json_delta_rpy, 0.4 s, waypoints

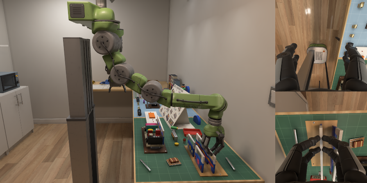R 599 -329 900, 0 0 -100, -100 0 0, 1, tips 19 -8 145, 18 9 146, -18 9 146, -18 -8 146. L 68 548 1006, 0 -1 -100, 100 1 0, 126, tips 18 74 147, 18 -74 147, -18 -74 147, -18 74 147. Base. Camera 203 -1132 1407, 3 97 -24, 100 -3 0

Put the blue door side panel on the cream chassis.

{"right": {"position": {"x": 1.0, "y": 0.4, "z": 4.4}, "grip": 0.00, "thumb": {"thumb_x": -0.1, "thumb_y": 32.7, "thumb_z": -23.9}, "index": {"index_x": 0.0, "index_y": -46.0, "index_z": -37.9}, "middle": {"middle_x": 0.0, "middle_y": -45.5, "middle_z": -38.6}, "ring": {"ring_x": 0.0, "ring_y": 45.1, "ring_z": -38.2}}, "left": {"position": {"x": -0.3, "y": 0.1, "z": 0.0}}, "base": {"forward": 0.0, "left": -0.1, "turn_left": 0.0}}
